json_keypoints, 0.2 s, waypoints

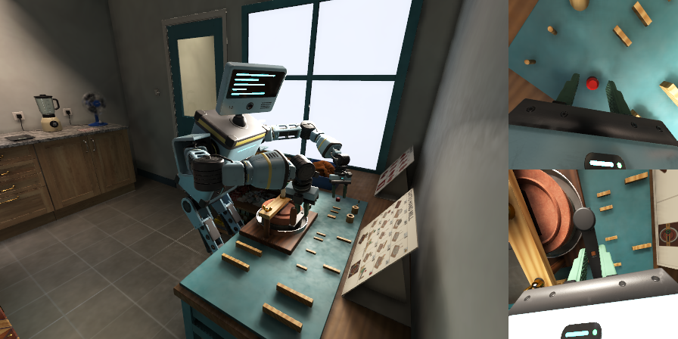R 546 -180 181, 0 26 -97, 100 -1 0, 22. L 585 323 47, 12 -23 -97, -87 -49 0, 49. Base. Camera 800 -944 651, -49 79 -35, 85 53 1
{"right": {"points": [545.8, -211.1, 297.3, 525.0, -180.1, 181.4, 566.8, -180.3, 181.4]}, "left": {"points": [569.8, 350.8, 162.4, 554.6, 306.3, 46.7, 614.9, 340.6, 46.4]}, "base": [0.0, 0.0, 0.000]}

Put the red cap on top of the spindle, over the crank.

{"right": {"points": [513.8, -185.9, 330.1, 503.4, -154.7, 214.3, 523.5, -154.8, 214.2]}, "left": {"points": [569.5, 350.8, 162.8, 554.4, 306.4, 47.1, 614.7, 340.7, 46.8]}, "base": [0.0, -0.1, 0.000]}
